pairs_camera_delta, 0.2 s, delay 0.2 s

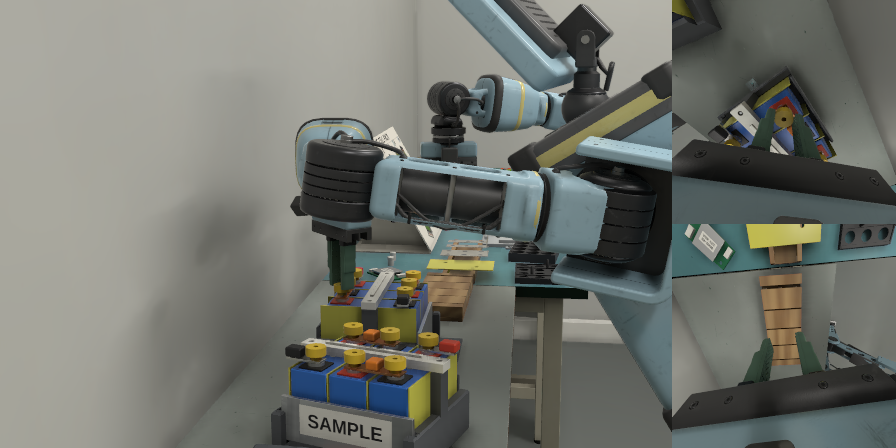R 229 -46 1905, 2 98 18, 100 -1 -5, 32. L 9 90 1505, 1 98 19, -51 -15 85, 25. Base. Camera 511, -2 -98 -18

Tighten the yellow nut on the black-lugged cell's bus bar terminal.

R: position x=+0 y=+0 z=+0 | L: position x=+0 y=+2 z=+1 rotation rx=+0.6 ry=+51.4 rz=+9.4 grip=-25 | base forward=+0 left=+0 turn_left=+0.0
